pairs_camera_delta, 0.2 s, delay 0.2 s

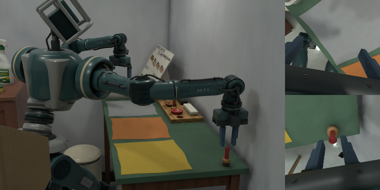R 301 166 1162, -1 95 30, 98 -5 17, 32. L -121 -87 1760, -1 96 29, 82 17 -54, 110. Base. Camera 584, 1 -96 -29

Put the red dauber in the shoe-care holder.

R: position x=+1 y=+29 z=+9 rotation rx=+0.0 ry=+0.0 rz=+0.0 | L: position x=+0 y=+0 z=+0 | base forward=+0 left=+0 turn_left=+0.0
